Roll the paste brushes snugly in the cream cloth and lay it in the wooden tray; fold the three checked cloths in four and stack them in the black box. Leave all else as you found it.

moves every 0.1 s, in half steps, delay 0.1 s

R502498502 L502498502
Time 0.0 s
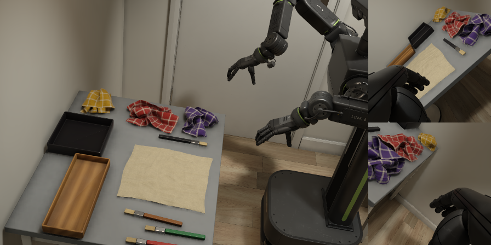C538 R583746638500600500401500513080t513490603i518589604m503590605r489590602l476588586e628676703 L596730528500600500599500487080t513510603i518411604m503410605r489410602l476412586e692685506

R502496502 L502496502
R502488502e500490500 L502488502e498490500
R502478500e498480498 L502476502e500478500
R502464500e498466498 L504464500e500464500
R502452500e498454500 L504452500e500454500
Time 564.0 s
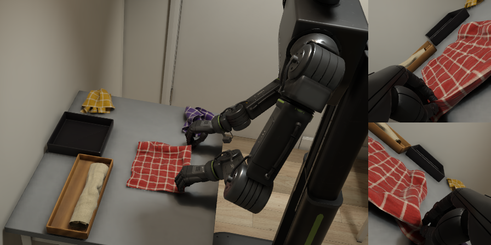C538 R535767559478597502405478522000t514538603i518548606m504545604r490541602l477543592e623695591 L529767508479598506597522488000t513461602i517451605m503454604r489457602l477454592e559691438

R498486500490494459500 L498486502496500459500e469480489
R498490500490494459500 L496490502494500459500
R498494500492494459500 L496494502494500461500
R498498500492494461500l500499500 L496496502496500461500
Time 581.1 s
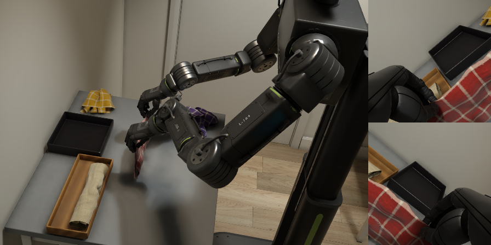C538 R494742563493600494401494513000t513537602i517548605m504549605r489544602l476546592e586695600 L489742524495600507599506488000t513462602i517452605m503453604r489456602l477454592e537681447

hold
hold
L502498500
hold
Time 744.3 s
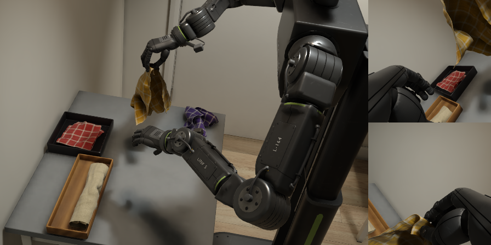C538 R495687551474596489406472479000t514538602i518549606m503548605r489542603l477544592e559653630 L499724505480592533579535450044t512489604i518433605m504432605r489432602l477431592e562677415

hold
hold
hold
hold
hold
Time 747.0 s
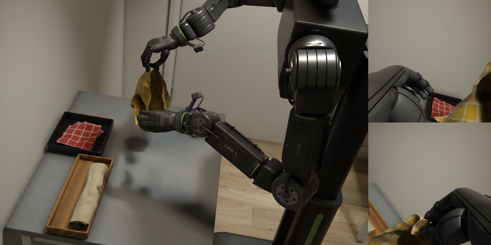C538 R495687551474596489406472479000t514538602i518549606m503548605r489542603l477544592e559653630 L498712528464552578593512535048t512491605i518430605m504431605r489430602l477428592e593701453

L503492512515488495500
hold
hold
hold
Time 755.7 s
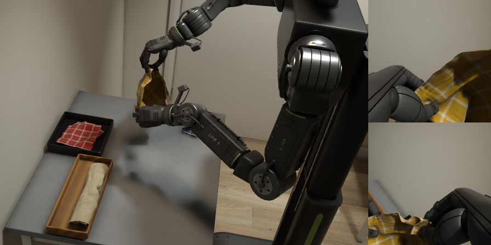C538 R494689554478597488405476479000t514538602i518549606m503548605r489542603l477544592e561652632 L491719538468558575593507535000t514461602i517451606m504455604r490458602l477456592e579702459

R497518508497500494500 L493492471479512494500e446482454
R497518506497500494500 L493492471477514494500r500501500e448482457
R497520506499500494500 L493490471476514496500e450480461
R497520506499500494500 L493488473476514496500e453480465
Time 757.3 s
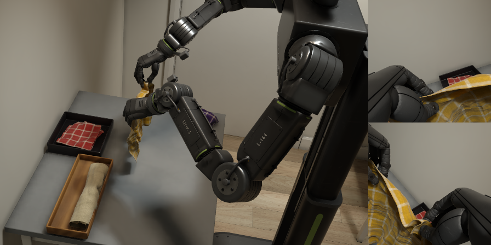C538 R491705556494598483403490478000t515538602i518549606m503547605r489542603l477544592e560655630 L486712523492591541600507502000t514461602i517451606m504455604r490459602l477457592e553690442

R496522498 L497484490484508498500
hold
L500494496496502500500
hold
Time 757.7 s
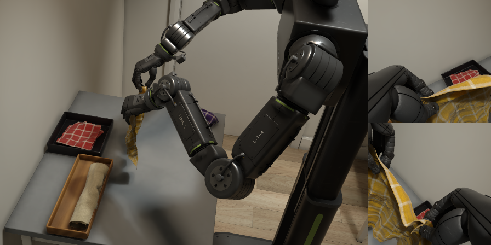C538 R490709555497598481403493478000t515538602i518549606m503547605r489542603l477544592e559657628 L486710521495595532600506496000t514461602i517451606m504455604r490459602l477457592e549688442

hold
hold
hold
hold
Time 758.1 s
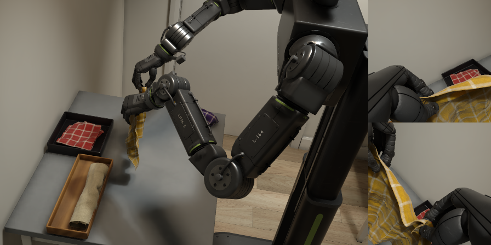C538 R490709555497598481403493478000t515538602i518549606m503547605r489542603l477544592e559657628 L486709521495595531600506496000t514461602i517451606m504455604r490459602l477457592e549688442

hold
L502498498
hold
hold
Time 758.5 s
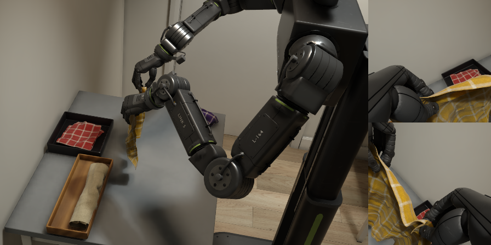C538 R490709555497598481403493478000t515538602i518549606m503547605r489542603l477544592e559657628 L485709521495595531600506496000t514461602i517451606m504455604r490459602l477456592e549688442

hold
hold
hold
hold
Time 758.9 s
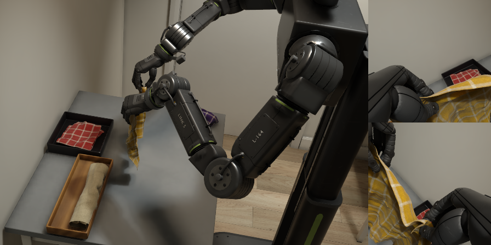C538 R490709555497598481403493478000t515538602i518549606m503547605r489542603l477544592e559657628 L486709521495595531600506496000t514461602i517451606m504455604r490459602l477457592e549688442

hold
hold
hold
hold
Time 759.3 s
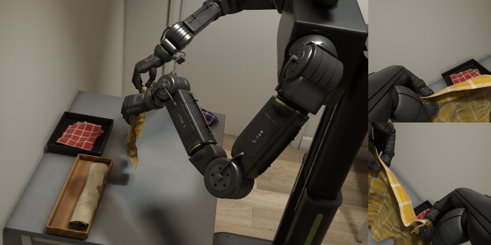C538 R490709555497598481403493478000t515538602i518549606m503547605r489542603l477544592e559657628 L486709521495595531600506496000t514461602i517451606m504455604r490459602l477457592e549688442

hold
hold
hold
hold
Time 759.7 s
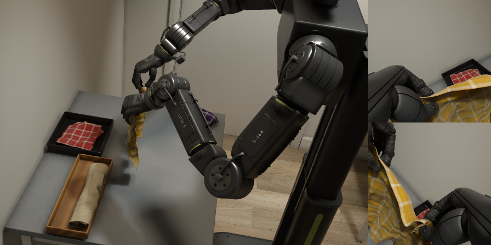C538 R490709555497598481403493478000t515538602i518549606m503547605r489542603l477544592e559657628 L486709521495595531600506496000t514461602i517451606m504455604r490459602l477457592e549688442

R486502503502502500500 L484502502500500502500
R468508503 L465508505498502502500
R457516504504504500500 L455514508498504502500
R457522504e474502477 L457522508496504502500
R466526503504504500500 L467526507
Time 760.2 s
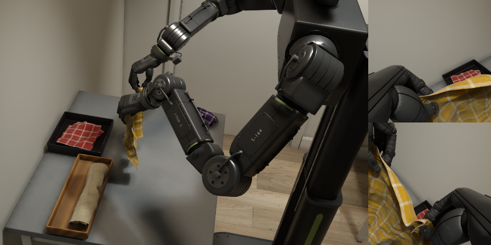C538 R486711555497598482402493479000t515538602i518549606m503547605r489542603l477544592e557657627 L482711522495595530600507495000t514461602i517451606m504455604r490459602l477457592e547687444

R478530502502504502500 L480532504498502502500
R492538499502504504500 L492538501498502504500
R502548500 L502548498499502506500e508508499
R510556499499502506500 L510556499
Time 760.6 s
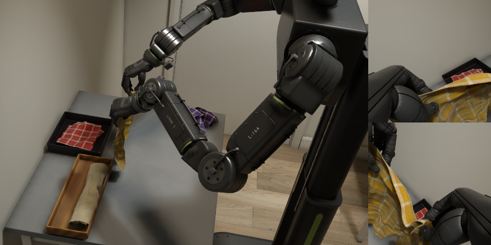C538 R481716556496598483402493481000t515538602i518549606m503547605r489542603l477544592e555659624 L477715523495596528599507493000t514461602i517451606m504455604r490459602l477456592e545687446

R516562498499500506500 L516562498501500506500
R524564496499500508500 L522564496501500508500
R530562497499500508500 L529562495501500508500
R539560496499500508500 L539560494501500508500
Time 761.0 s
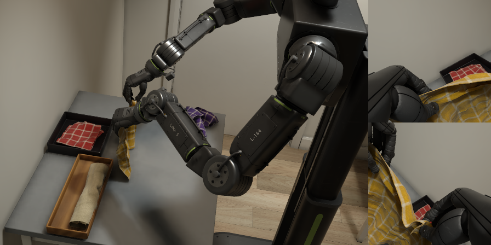C538 R483725556493598483402490482000t515538602i518549606m503547605r489542603l477544592e558665622 L479725522492596528599510492000t514461602i517451606m504455604r490459602l477456592e549689445

R547560495499500508500 L547560493501500508500
R555560493499500508500e541538496 L555560493501500508500
R559558492499500508500 L559558492501500508500
R561554492499500508500 L559556492499500508500
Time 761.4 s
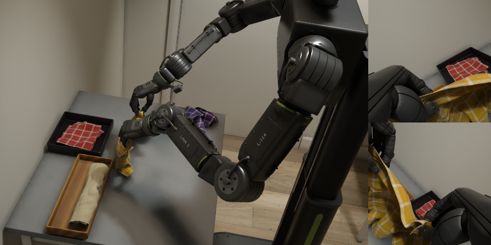C538 R489735555489598482403486482000t515538602i518549606m503547605r489542603l477544592e564671621 L485735522488595529599515493000t514461602i517451606m504455604r490459602l477456592e557693444

R559552492499500508500 L559552492499500508500
R557550492497500508500 L557550492501500508500
R557550494 L555548491501500508500e549512495
R555548493499500506500 L555548491
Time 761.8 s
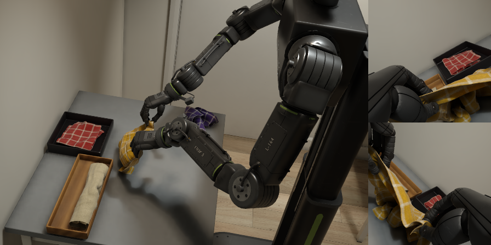C538 R498743554485597482403481482000t515538602i518549606m503547605r489542603l477544592e572677621 L494743520484594529598519493000t514461602i517451606m504455604r490459602l477457592e566696443

R555546493499500506500 L555546491499500506500
R555544493499500508500 L555544493499500506500
R555542493 L555542493501500506500
R555540493499500506500 L553540493501500506500
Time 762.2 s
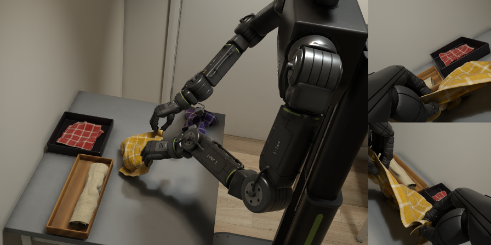C538 R506751553481596481404478482000t515538602i518549605m503547605r489542603l477544592e580683619 L502751519481594529597523492000t514461602i517451606m504455604r490459602l477457592e574698443

R553538493499500506500e548522487 L553538491501500506500
R553536493499500508500e548522485 L551536491501500506500
R551532493 L549534491499500506500
R549530493499502506500 L549530493499500506500
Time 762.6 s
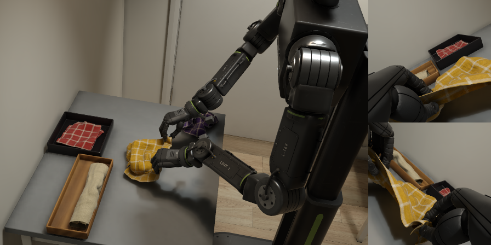C538 R515757552478596480405474482000t515538602i518549605m503547605r489542603l477544592e588686617 L510757518477593530596526493000t514461602i517451606m504455604r490459602l477457592e582699443

R547528493 L547528495
R545526494500500504500 L547526495502500504500
R545524494 L545524492e534498501
R545522494 L545522492500500504500e530498499
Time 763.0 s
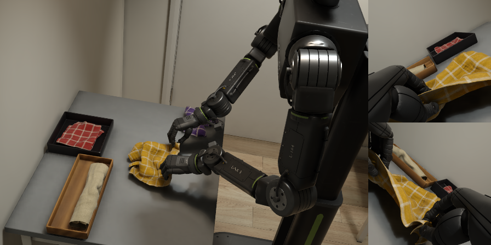C538 R522762551476595480406472482000t515538602i518549605m503547605r489542603l477544592e595689615 L517762517475592530596528493000t514461602i517451606m504455604r490459602l477457592e589699445

R545522494500500502500 L543520494
R543520494 L543520494500500502500
R541518494500500504500 L541518494502500502500
R541516494 L541516494
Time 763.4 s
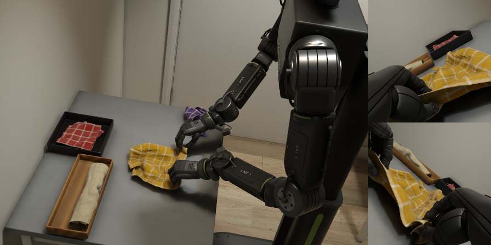C538 R528765550475595480406471482000t515538602i518549605m503547605r489542603l477544592e601691613 L524765517474592529595530493000t514461602i517451606m504455604r490459602l477457592e594699445

R539514496 L539514494500500502500
R528510497500500502500 L529508495500500502500
hold
L506502499
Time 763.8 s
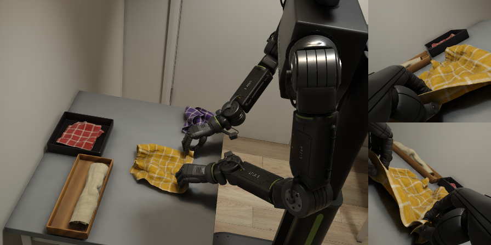C538 R534768549473594479406469482000t515538602i518549605m503547605r489542603l477544592e606691611 L530768516473591530595531493000t514461602i517451606m504455604r490459602l477457592e598698445

hold
hold
hold
hold
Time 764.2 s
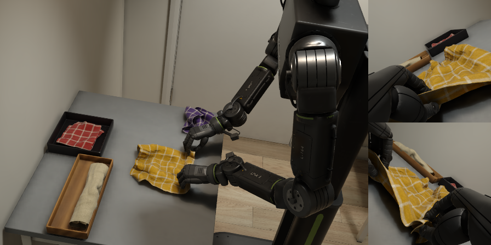C538 R535768549473594479407469482000t515538602i518549605m503547605r489542603l477544592e607692611 L530768516472591530595531493000t514461602i517451606m504455604r490459602l477457592e599698445

Rt499509496i499491496m501496498r500501500l500501500 Lt500491496i500511496m500502499r500498500l499499500
Rt498499500i499497499m501501500r500506500l499506500 Lt499502500i500504498m500498500r500494500l499495500
Rt498491502i499502500m500504500r501507500l500505499 Lt498510502i500500499m499495501r500493500l498492500
R502498500t497490502m500504500r501507500l499508500 L502498498t498511502i500499499m499494501r500493500l500494500
Rt498490502i500503500r500505500l500505500 Lt499509502i500498500l500496500
R504500498t499495500m500502500r500504500l500505500 Lt500505501i500497501m500497501r500496500l501496500
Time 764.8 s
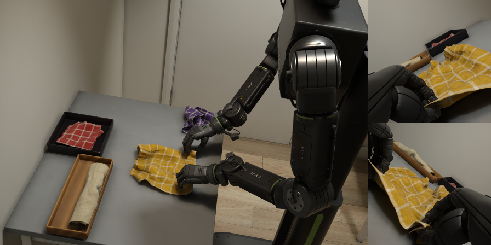C538 R535768549473594479407469482006t513531604i517550605m503550605r490549602l477550592e607691611 L530768516472591530595531493005t513468604i518451605m503451605r490452602l476450592e599698445

R504500498t500496500i500503500m500503500r500504500l501504500 L502500498m500498500r500497500
R504500498t500499500m500502500 L504500498t500502500i500497500m500498500r500497500l500497500
R504498498t500496500i500505500m500504500r500504500l500504500 Lt500503500i500497500m500497500r500497500l500497500
R504498498t500498500i500503500 L506500499t500502500i500498500m500498500r500498500l500499500
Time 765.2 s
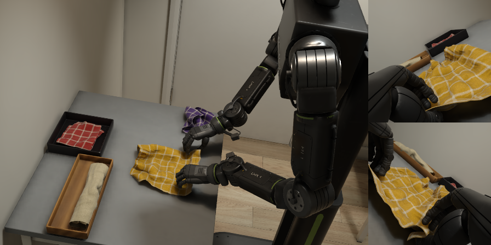C538 R535768549473594479407469482015t512525604i517553605m503553605r490554602l477555592e607691611 L530768516472591530595531493013t513473605i518448606m503448605r490448602l477446592e599698445

R508496499t500495500i500505500m500505500r500505500l500505500 L512498497t500504500i500496500m500496500r500496500l500496500
R510494501t500498500i500502500m500502500r500502500l500502500e501496508 L520496496t500502500i500498500m500498500r500498500l500498500
R514490501t500495500i500504500m500505500r500504500l500504500e503492510 L527492493t500504500i500496500m500496500r500496500l500495500
R514486503500502500500m500503500l500503500e503490514 L527488493t500502500i500498500m500498500r500498500l500498500
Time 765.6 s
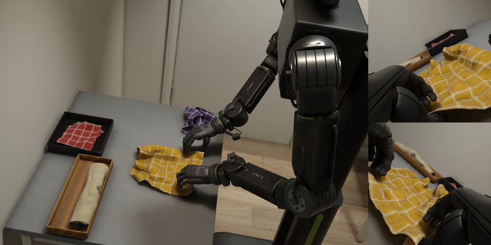C538 R536768549473594479407469482024t512521604i517558605m503558605r490558602l477560592e608691611 L532768515472591530595531493020t512477605i518444605m503444605r490444602l477442592e600698444

R510478503500506498500 L521480492498500498500t500503500i500497500m500497500r500497500l500497500
R508470503503508492500 L513472493495500493500l500499500
R506460501505512490500 L507460495493500491500t500502500r500498500l500498500
R504454502505512488500 L503452494491500489500t500502500i500499500m500499500
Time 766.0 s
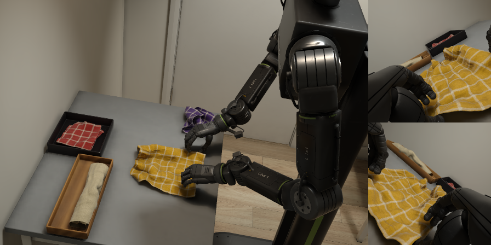C538 R538765550473594480406470484030t512518604i517561605m503561605r490561603l477563592e608690614 L535766514473592529595530493025t512479605i518442605m503441605r490441602l477439592e602697442

R504452502505514488500 L503450494491500487500i500499500
R502454504505514486500 L499452494489500487500i500499500r500499500
R491458507505514486500 L487456493489500487500
R477462512506516484500 L469460489487502485500i500499500m500499500l500499500
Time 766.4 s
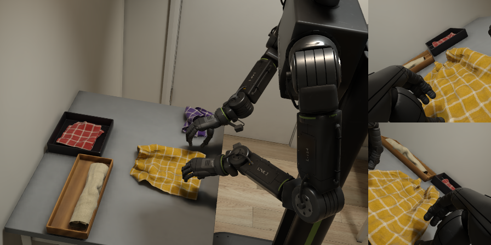C538 R539758550478596485403477491030t512518604i517561605m503561605r490561603l477563592e607688617 L536758513479595524597523492029t512481605i518440605m503440605r489440602l477438592e602695438

R456464520506516484500 L443464484487504485500
R439468526506516482500 L421466482485504484500t500501500e417504488
R425474527504516482500 L407472483485504484500e406506497
R419480524504516482500 L405478489485502484500e405504507
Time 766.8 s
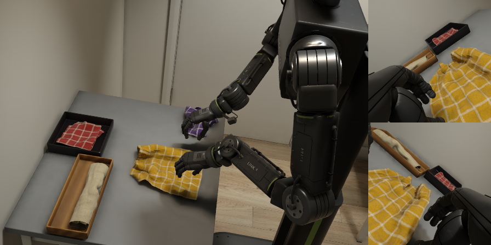C538 R533752553485598489401485499030t512518604i517561605m503561605r490561603l477563592e602687618 L529752511487598518598515489030t512482605i518439605m503439605r489439602l477437592e594696436

R422486518503514486500 L410486493489502487500
R426492513503512490500 L418492498491500491500
R433496509503510494500 L426496501
R435500508502510496500 L432500501494500497500
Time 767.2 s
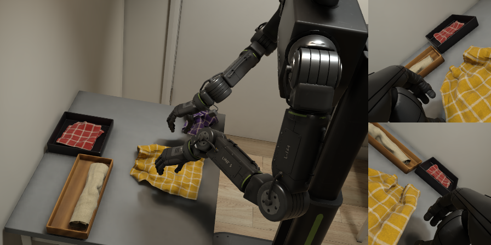C538 R521750557493599492400494506030t512518604i517561605m503561605r490561603l477563592e593687616 L514750509495599511599507487030t512482605i518439605m503439605r489439602l477437592e580696437

R433502509502510496500e450506479 L433502503494500497500
R437506508502508496500e450504479 L437506504
R453504505 L455504504496500498500
L476502504
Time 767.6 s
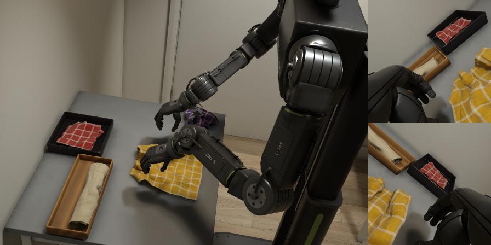C538 R510750558495600493401496511030t512518604i517561605m503561605r490561603l477563592e585689613 L503750509496600508599505487030t512482605i518439605m503439605r489439602l477437592e572697441

R492500501500502500500
L500498500
hold
hold
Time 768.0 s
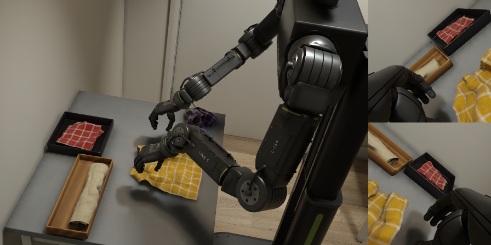C538 R507751559496600494401497513030t512518604i517561605m503561605r490561603l477563592e583689612 L500751510497600507599504487030t512482605i518439605m503439605r489439602l477437592e570697443

hold
hold
L502500500
L502500502
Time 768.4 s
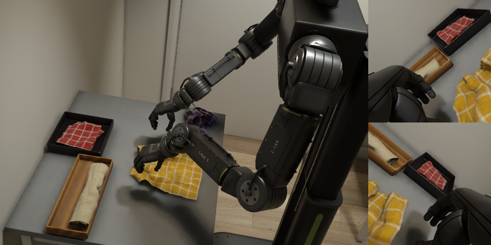C538 R507751559496600494401497513030t512518604i517561605m503561605r490561603l477563592e583689612 L500751510497600507599504487030t512482605i518439605m503439605r489439602l477437592e569697443

hold
hold
hold
hold
R515512487t500499500i500501500m500502500r500502500l500501500 L518512502502500500500t501501500i500499500m500499500r500498500l500499500
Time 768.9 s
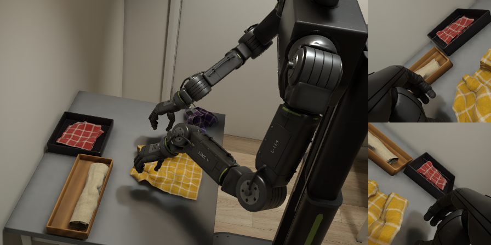C538 R507751559496600494401497513030t512518604i517561605m503561605r490561603l477563592e583689612 L500751510497600507599504487030t512482605i518439605m503439605r489439602l477437592e569697443

R527526475498500500500t500498500i500503500m500503500r500503500l500503500 L532526503t501502500i500498500m500498500l500498500
R538538464 L544538504504500498500i500498500r500498500l500498500
R540540462496500500500t501497500i500502500m500502500l500502500 L546540505t500502500i500498500m500498500r500498500l500498500
R538540466i500501500r500501500l500501500 L542540506t500502500i500498500m500498500l500498500
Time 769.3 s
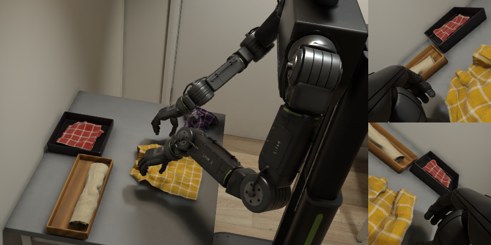C538 R510754556496600493401497513034t512516604i517563605m503563605r490564603l477565592e585690610 L503754511497600508599504487034t513484605i518437606m503437606r489437602l477435592e572697443

R533538469t500497500i500502500m500502500r500502500l500502500 L538540506502500500500t500502500r500498500
R526536477498500500500t500498500 L530536505504500500500t500502500i500498500m501498500r500498500l500498500
R520534480496500500500 L524534504
R516532485 L518530504502500498500m500499500
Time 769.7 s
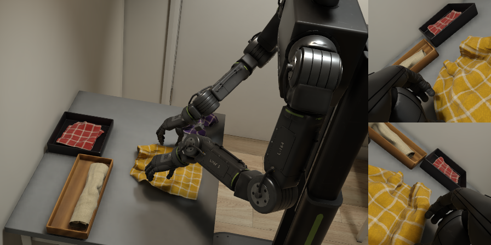C538 R515761550496600491401497513039t513513604i518565605m503565605r490566603l477567592e588693606 L510761512498599510599503487038t513486605i518435606m503435606r489434602l477433592e577699444

R511530489 L512530503t500501500e499502508
R509528493 L510528503
R507526495 L506526503
R504524496 L506524503
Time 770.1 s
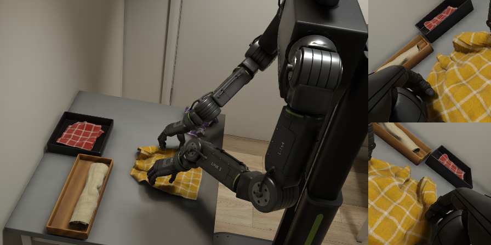C538 R517766549496599490401498513040t513513604i518565605m503566605r490566603l477567592e589695603 L512766512499599511599503487040t513487605i518435606m503434606r489434602l477432592e577699446

R504522496 L506524501
R502520496e495502491 L504522500
R502518498e495502493 L504518500
R502512498e494500495 L502512500
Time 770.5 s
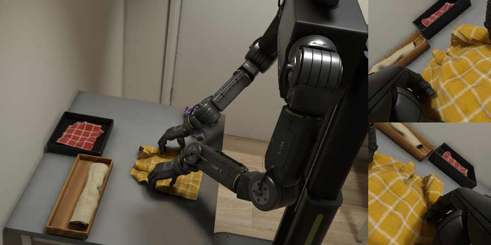C538 R517769548496599490401498513040t513513604i518565605m503566605r490566603l477567592e589696601 L512770513499599511599503487040t513487605i518435606m503434606r489434602l477432592e578700447

hold
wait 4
R502500500 L502500500
R500502500 L502502500
R500504500 L502504500
